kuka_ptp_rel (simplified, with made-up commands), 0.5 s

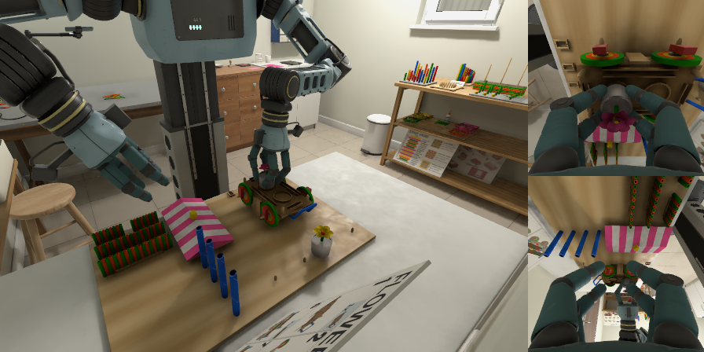R joints 28 83 -43 111 -72 64 18, 408 -289 195, 6 51 -86, -100 4 -4, 28, tips 18 -22 131, 19 22 131, -19 22 131, -19 -22 131. L joints 45 20 -75 101 -129 86 73, 375 -16 91, 0 -15 -99, 100 -1 0, 22, tips 19 20 130, 19 -19 130, -19 -18 130, -19 19 131. Torso joints 798. Base. Camera 829 -360 429, -69 51 -51, 59 80 0

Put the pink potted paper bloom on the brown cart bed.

L: PTP_REL {A1 0.10, A2 0.06, A3 0.11, A4 0.18, A5 0.14, A6 0.20, A7 0.04}
L: GRIP(26.9)
L: SET_thumb({thumb_x 0.4, thumb_y 6.0, thumb_z 0.9})
L: SET_index({index_x 0.0, index_y -8.4, index_z 1.9})
L: SET_middle({middle_x 0.0, middle_y -7.5, middle_z 1.3})
L: SET_ring({ring_x 0.0, ring_y 7.6, ring_z 2.2})
